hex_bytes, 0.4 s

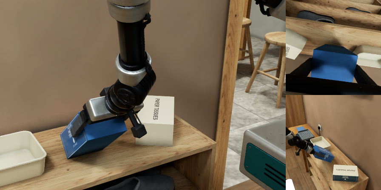R -109 531 997, -37 70 61, -86 0 -51, 108. Camera 658, 1 40 92, 100 -2 0

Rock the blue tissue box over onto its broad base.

8C280095280044780B320
